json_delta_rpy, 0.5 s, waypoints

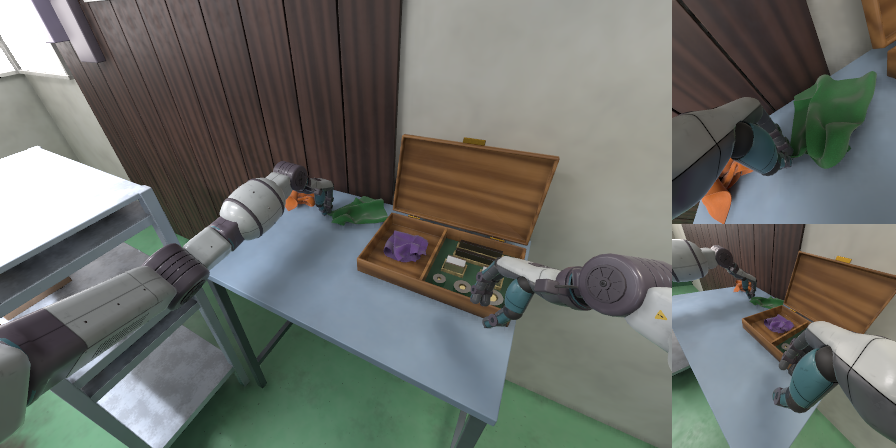R 709 -223 1013, -19 33 -93, 87 49 0, 34, tips 21 31 153, 30 85 154, 6 85 154. L 1022 377 872, 9 -1 -100, -100 0 -9, 0, tips 21 -48 154, 30 -64 155, 6 -55 152. Base. Camera 239 -205 1554, 65 45 -61, 52 -85 -8

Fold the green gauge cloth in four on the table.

{"right": {"position": {"x": 0.3, "y": 0.2, "z": -0.1}, "thumb": {"thumb_x": 0.0, "thumb_y": 0.1, "thumb_z": 0.0}, "index": {"index_x": 0.0, "index_y": 0.1, "index_z": 0.0}, "middle": {"middle_x": 0.0, "middle_y": -0.1, "middle_z": 0.0}}, "left": {"position": {"x": -2.4, "y": -0.4, "z": 12.7}, "thumb": {"thumb_x": 5.7, "thumb_y": -37.1, "thumb_z": -16.6}, "index": {"index_x": -2.1, "index_y": 26.8, "index_z": -13.1}, "middle": {"middle_x": 0.6, "middle_y": 5.9, "middle_z": -3.4}}, "base": {"forward": -0.2, "left": 0.0, "turn_left": 0.0}}
